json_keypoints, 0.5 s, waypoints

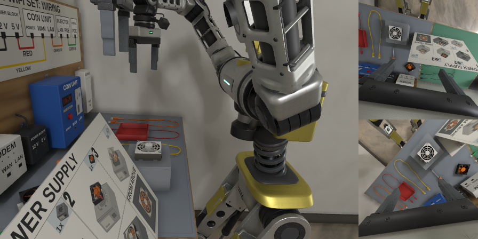R 358 -124 352, 0 0 -100, 50 87 0, 98. L 380 138 422, 0 0 -100, 0 100 0, 110. Base. Camera 263 622 447, -4 -94 -34, -100 2 6
{"right": {"points": [358.3, -123.6, 471.6, 328.4, -175.0, 351.9, 387.2, -72.7, 351.4]}, "left": {"points": [379.6, 138.4, 541.7, 379.6, 203.4, 421.6, 379.8, 73.4, 421.7]}, "base": [0.0, 0.0, 0.000]}

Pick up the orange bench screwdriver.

{"right": {"points": [431.6, -103.8, 397.5, 380.1, -113.6, 277.4, 483.7, -94.4, 277.6]}, "left": {"points": [379.7, 137.6, 541.2, 379.7, 202.4, 421.2, 379.9, 72.4, 421.3]}}
